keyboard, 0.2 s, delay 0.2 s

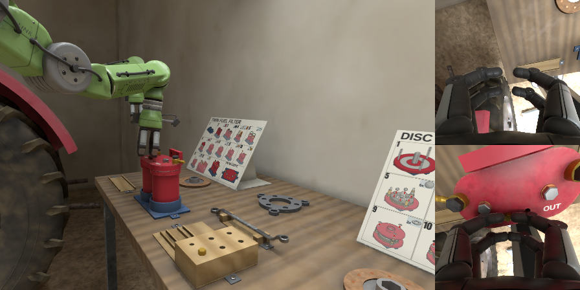R -221 156 795, -13 99 -5, 35 0 -94, 8, tips 19 -11 130, 18 13 130, -18 6 130, -18 -6 130. L -367 77 1182, 0 100 -1, 33 0 -94, 15, tips 19 15 131, 18 -16 131, -18 -15 131, -18 16 131. Base. Camera 1109, 0 14 99, 100 -2 0

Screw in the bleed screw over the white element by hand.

R> a1 w7 e23 x8
